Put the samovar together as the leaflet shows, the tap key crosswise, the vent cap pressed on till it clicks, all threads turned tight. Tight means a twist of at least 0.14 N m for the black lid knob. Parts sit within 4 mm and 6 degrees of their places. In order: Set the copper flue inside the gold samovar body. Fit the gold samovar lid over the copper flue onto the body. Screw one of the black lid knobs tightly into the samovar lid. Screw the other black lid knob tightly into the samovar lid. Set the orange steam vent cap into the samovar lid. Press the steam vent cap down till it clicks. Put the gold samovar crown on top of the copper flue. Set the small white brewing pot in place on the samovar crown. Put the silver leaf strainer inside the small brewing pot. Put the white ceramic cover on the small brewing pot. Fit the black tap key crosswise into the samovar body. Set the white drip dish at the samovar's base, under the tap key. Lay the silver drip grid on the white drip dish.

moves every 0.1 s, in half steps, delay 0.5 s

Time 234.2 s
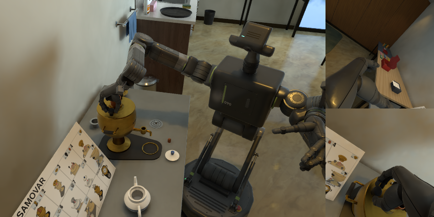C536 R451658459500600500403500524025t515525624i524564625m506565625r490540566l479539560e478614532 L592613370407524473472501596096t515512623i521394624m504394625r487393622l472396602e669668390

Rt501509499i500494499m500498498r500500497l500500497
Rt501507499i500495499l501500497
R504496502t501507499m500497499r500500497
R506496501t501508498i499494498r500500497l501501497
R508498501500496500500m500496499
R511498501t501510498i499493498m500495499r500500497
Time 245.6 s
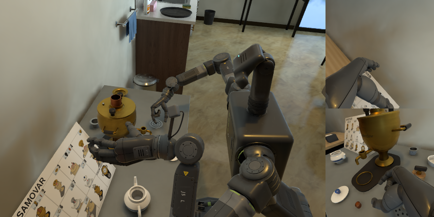C536 R510709502524569432406500466024t515520624i515575625m506543574r490540566l479539560e588645558 L469613373434524572574501567096t515512623i521394624m504394625r487393622l472396602e521668313

hold
R500500500
hold
hold
hold
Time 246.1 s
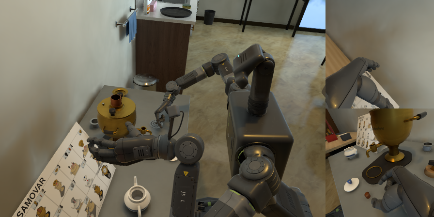C536 R514712501530567432409500460024t515520624i515575625m506543574r490540566l479539560e587645558 L469613373434524572574501567096t515512623i521394624m504394625r487393622l472396602e521668313

R508518478
R514536458
R520546447
R519540453 L502498498
R519534461
R516528468t500503500i500498500
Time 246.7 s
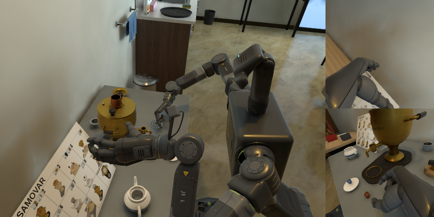C536 R514713500530567432408500460024t515520624i515575625m506543574r490540566l479539560e587645558 L469613373434524572574501567096t515512623i521394624m504394625r487393622l472396602e521668313

R511520475t500505500i500496500
R507512484
R504506491i500496500
Ri500499500
